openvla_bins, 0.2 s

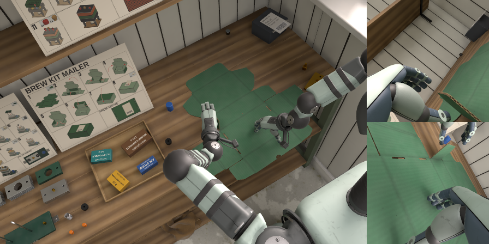R 322 50 1284, 17 53 83, -79 -43 44, 81, tips 13 -10 103, 18 88 105, 3 89 105, -10 89 102. L 105 -27 1290, 3 -17 98, 13 98 17, 56, tips 13 -5 105, 18 -74 106, 3 -74 105, -10 -76 102. Base. Camera 2030, -13 -50 -85

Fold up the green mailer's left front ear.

128 128 128 128 128 128 253 128 128 128 128 128 128 128 128 129 128 128 128 133 154 116 123 139 147 179 128 129 128 128 127 128 128 128 128 128 128 128 128 128 128
